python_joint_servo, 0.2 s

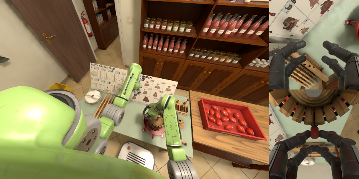R joints -26 -29 63 78 156 128 -20, 378 46 185, -4 39 -92, -99 -10 0, 11, tips 18 -12 146, 18 15 146, -18 5 146, -18 -5 146. L joints 0 -9 72 47 55 -141 106, 520 197 209, 0 -1 -100, -63 -78 1, 34, tips 19 25 146, 18 -25 147, -18 -25 146, -18 25 146. Torso joints 818. Base. Head 22 54. Camera 101 28 856, 55 22 -80, 38 -93 0
right.servo_j([-0.446, -0.508, 1.095, 1.363, 2.726, 2.238, -0.341])
right.gripper.move(0.011)
right.move_thumb(0.018, -0.012, 0.146)
right.move_index(0.018, 0.015, 0.146)
right.move_middle(-0.018, 0.005, 0.146)
right.move_ring(-0.018, -0.005, 0.146)
left.servo_j([0.002, -0.162, 1.260, 0.812, 0.963, -2.461, 1.846])
left.gripper.move(0.034)
left.move_thumb(0.019, 0.025, 0.146)
left.move_index(0.018, -0.025, 0.147)
left.move_middle(-0.018, -0.025, 0.146)
left.move_ring(-0.018, 0.025, 0.146)
torso.move(0.818)
base.move(0.000, 0.000, 0.000)
head.move(0.388, 0.934)

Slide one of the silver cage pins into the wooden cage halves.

right.servo_j([-0.446, -0.505, 1.079, 1.363, 2.737, 2.218, -0.334])
right.gripper.move(0.000)
right.move_thumb(0.018, 0.007, 0.137)
right.move_index(0.018, -0.012, 0.131)
right.move_middle(-0.018, -0.023, 0.129)
right.move_ring(-0.018, 0.023, 0.129)
left.move_index(0.018, -0.024, 0.146)
